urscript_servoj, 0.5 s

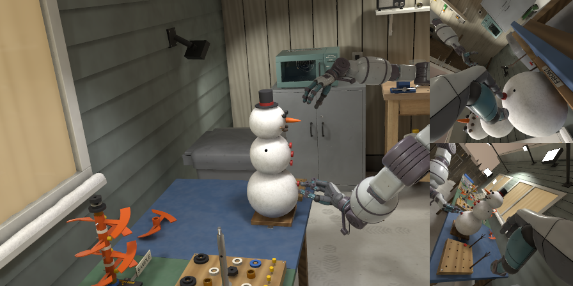R joints 51 67 -30 100 116 -45 -63, 718 -344 356, 46 32 -83, 33 80 49, 78, tips 21 9 153, 30 107 154, 6 107 154. L joints 81 44 -124 96 -86 -69 65, 713 146 126, 97 4 24, 0 98 -18, 17, tips 21 -32 154, 23 -84 155, 9 -54 93. Torso joints 535. Base. Camera 484 1828 914, 31 -90 -32, -95 -30 -10
servoj([0.8823, 1.1649, -0.5227, 1.7467, 2.0321, -0.7833, -1.0991]) # right
rq_move(88) # right
set_thumb([0.021, 0.009, 0.153]) # right
set_index([0.030, 0.107, 0.154]) # right
set_middle([0.006, 0.107, 0.154]) # right
servoj([1.4157, 0.7732, -2.1564, 1.6669, -1.4999, -1.2050, 1.1432]) # left
rq_move(219) # left
set_thumb([0.021, -0.032, 0.154]) # left
set_index([0.023, -0.084, 0.155]) # left
set_middle([0.009, -0.054, 0.093]) # left
set_torso([0.535])
set_base([0.000, 0.000, 0.0000])

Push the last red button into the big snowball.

servoj([0.8806, 1.1665, -0.5216, 1.7487, 2.0332, -0.7820, -1.0993]) # right
set_thumb([0.021, 0.008, 0.153]) # right
set_middle([0.006, 0.106, 0.154]) # right
servoj([1.3983, 0.7869, -2.1401, 1.7349, -1.4547, -1.1972, 1.0899]) # left
rq_move(216) # left
set_thumb([0.021, -0.031, 0.154]) # left
set_index([0.023, -0.085, 0.155]) # left
set_middle([0.009, -0.055, 0.092]) # left
